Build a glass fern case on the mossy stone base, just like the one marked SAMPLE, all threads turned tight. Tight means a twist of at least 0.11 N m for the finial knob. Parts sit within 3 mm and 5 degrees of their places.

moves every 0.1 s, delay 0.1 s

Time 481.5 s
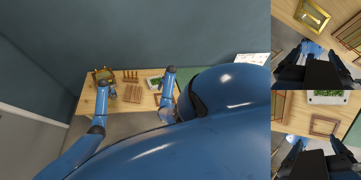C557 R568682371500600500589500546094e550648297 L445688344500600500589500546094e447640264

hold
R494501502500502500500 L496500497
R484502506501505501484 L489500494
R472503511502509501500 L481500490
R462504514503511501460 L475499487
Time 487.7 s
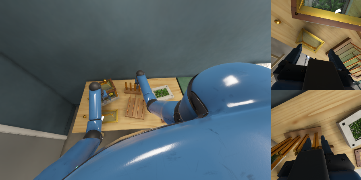C557 R512707394502599516599500488036e532643308 L432688337500600500589500546094e442643258

hold
hold
R500499500500500500465
hold
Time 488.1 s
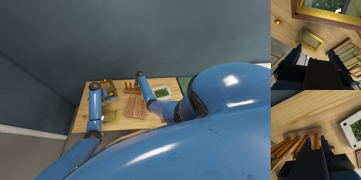C557 R512710394502599515599500488036e532643308 L432688337500600500589500546094e442643258

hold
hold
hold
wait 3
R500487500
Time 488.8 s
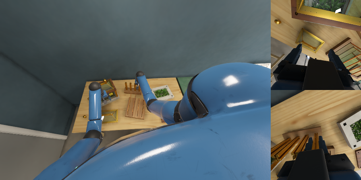C557 R512710394502599515599500488022e532643308 L432688337500600500589500546094e442643259

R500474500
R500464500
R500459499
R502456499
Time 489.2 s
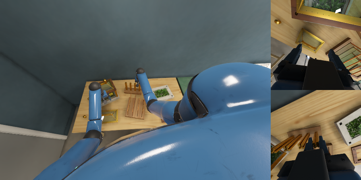C557 R512698394502599516599500488023e532643307 L432688337500600500589500546094e442643258

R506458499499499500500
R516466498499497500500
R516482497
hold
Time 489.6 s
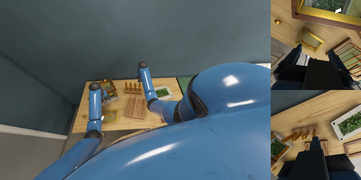C557 R517682393501599516600500490000e533643308 L432688337500600500589500546094e442643259

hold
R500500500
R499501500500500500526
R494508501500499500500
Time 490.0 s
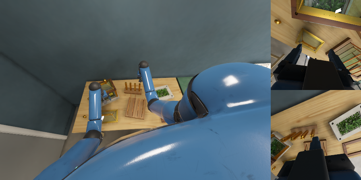C557 R518682393501599515600500491000e534643308 L432688337500600500589500546094e442643259

R490515502500499500535
R489518502501498500500
R490517502
R494510501
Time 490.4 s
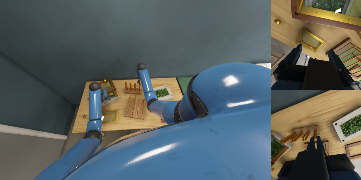C557 R513688394501599516600500493018e533643308 L432688337500600500589500546094e442643258

hold
hold
hold
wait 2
R499509500
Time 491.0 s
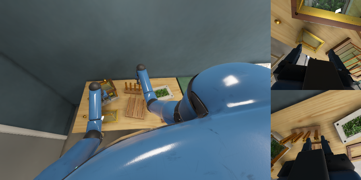C557 R512690394501599516600500493035e532643308 L432688337500600500589500546094e442643259

R499519500500499500500
R500526499
R500530499
R500529500
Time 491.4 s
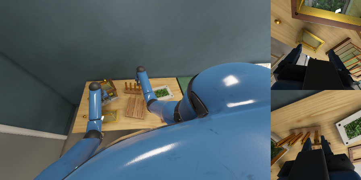C557 R512697394501599516600500494035e532643307 L432688337500600500589500546094e442643259

R500525500
R500519500
R500513499
R500506500
